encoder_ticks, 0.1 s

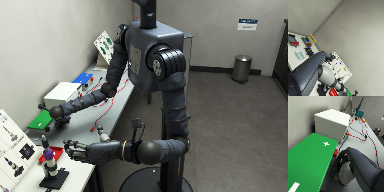R joints 19 3 -10 67 -34 -99 142, 505 -335 12, 30 -23 -93, -62 -79 0, 2, tips 18 35 106, 18 59 108, 6 43 74, -10 40 66, -21 39 59. L joints -3 15 45 119 93 -76 36, 436 326 397, 30 -95 -6, -95 -30 -2, 96, tips 15 12 123, 21 -106 124, 4 -106 125, -13 -107 122, -28 -104 102. Torso joints 818. Base. Camera 501 952 885, -35 -79 -50, -91 41 -2
2262,2081,1939,2813,1657,919,3658,2,18,35,106,18,59,108,6,43,74,-10,40,66,-21,39,59,2014,2220,2556,3402,3101,1185,2456,96,15,12,123,21,-106,124,4,-106,125,-13,-107,122,-28,-104,102,818,0,0,2048

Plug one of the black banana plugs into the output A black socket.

2270,2079,1941,2777,1658,944,3672,2,17,35,106,18,59,107,6,44,73,-10,40,66,-22,39,60,2015,2221,2555,3401,3101,1185,2456,96,15,12,123,21,-106,124,4,-106,125,-13,-107,122,-28,-104,102,818,0,0,2048
